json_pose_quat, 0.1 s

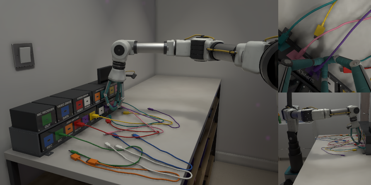R 714 -368 44, 18 -2 -98, -19 98 -5, 0, tips 0 -7 197, 5 -1 200, -2 1 200. Base. Camera 199 549 393, 37 -89 -25, -93 -38 -1
{"arm": {"position": [0.714, -0.368, 0.044], "rotation": [0.090, -0.097, 0.991, -0.018], "gripper": 0.000, "thumb": [0.000, -0.007, 0.197], "index": [0.005, -0.001, 0.200], "middle": [-0.002, 0.001, 0.200]}, "base": [0.000, 0.000, 0.000]}

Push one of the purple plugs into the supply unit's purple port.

{"arm": {"position": [0.722, -0.368, 0.045], "rotation": [0.095, -0.093, 0.991, -0.021], "gripper": 0.042, "thumb": [0.000, 0.015, 0.188], "index": [-0.031, -0.018, 0.180], "middle": [0.031, -0.018, 0.180]}}
